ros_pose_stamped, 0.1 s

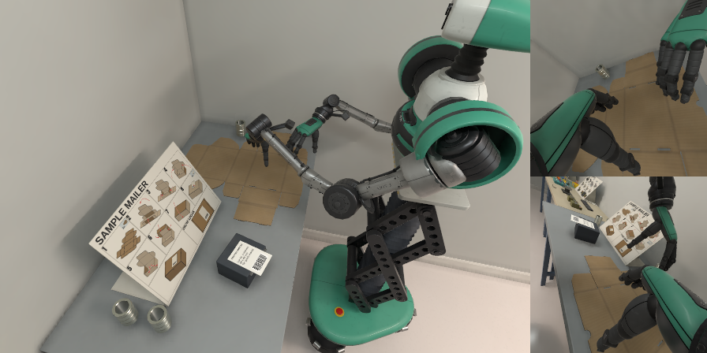R 368 -140 132, 5 31 -95, 68 69 26, 96, tips 15 -12 123, 21 106 124, 4 106 125, -13 107 122, -28 104 102. L 515 -47 171, -10 -3 -99, -40 92 1, 96, tips 15 12 123, 21 -106 124, 4 -106 125, -13 -107 122, -28 -104 102. Base. Camera 324 793 878, 15 -70 -69, -97 -23 2
right_pose: {position: {x: 0.3685, y: -0.1403, z: 0.1322}, orientation: {x: -0.362, y: -0.919, z: -0.153, w: 0.034}}
right_gripper: {position: 0.0960}
right_thumb: {thumb_x: 0.0150, thumb_y: -0.0120, thumb_z: 0.1231}
right_index: {index_x: 0.0211, index_y: 0.1056, index_z: 0.1242}
right_middle: {middle_x: 0.0039, middle_y: 0.1063, middle_z: 0.1253}
right_ring: {ring_x: -0.0125, ring_y: 0.1067, ring_z: 0.1216}
right_little: {little_x: -0.0282, little_y: 0.1044, little_z: 0.1022}
left_pose: {position: {x: 0.5147, y: -0.0467, z: 0.1708}, orientation: {x: 0.206, y: -0.977, z: 0.006, w: 0.052}}
left_gripper: {position: 0.0960}
left_thumb: {thumb_x: 0.0151, thumb_y: 0.0120, thumb_z: 0.1231}
left_index: {index_x: 0.0211, index_y: -0.1057, index_z: 0.1242}
left_middle: {middle_x: 0.0040, middle_y: -0.1062, middle_z: 0.1253}
left_ring: {ring_x: -0.0125, ring_y: -0.1069, ring_z: 0.1216}
left_little: {little_x: -0.0281, little_y: -0.1044, little_z: 0.1022}
base: {forward: 0.0000, left: 0.0000, turn_left: 0.000}

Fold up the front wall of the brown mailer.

right_pose: {position: {x: 0.3667, y: -0.1390, z: 0.1331}, orientation: {x: -0.361, y: -0.919, z: -0.153, w: 0.033}}
left_pose: {position: {x: 0.5130, y: -0.0455, z: 0.1718}, orientation: {x: 0.206, y: -0.977, z: 0.007, w: 0.051}}
base: {forward: 0.0144, left: -0.0148, turn_left: 0.011}
